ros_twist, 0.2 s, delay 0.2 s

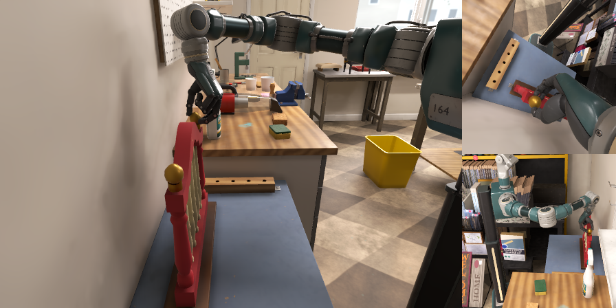R 564 -318 1094, 45 -16 -88, -79 39 -47, 23, tips 14 28 124, 24 66 125, 6 65 125, -10 40 62, -21 39 56. Base. Camera 653 389 1295, -23 -88 -41, -97 25 -1

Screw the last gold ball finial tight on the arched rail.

twist: {linear: {x: 0.005, y: 0.004, z: -0.003}, angular: {x: 0.00, y: -0.02, z: -2.02}}
gripper: {position: 0.008}
thumb: {thumb_x: 0.005, thumb_y: 0.013, thumb_z: -0.008}
index: {index_x: 0.000, index_y: -0.005, index_z: -0.002}
middle: {middle_x: 0.001, middle_y: -0.005, middle_z: 0.000}
ring: {ring_x: 0.000, ring_y: 0.002, ring_z: -0.008}
little: {little_x: -0.001, little_y: 0.001, little_z: -0.007}
cmd_vel: {linear: {x: 0.000, y: 0.000}, angular: {z: 0.00}}
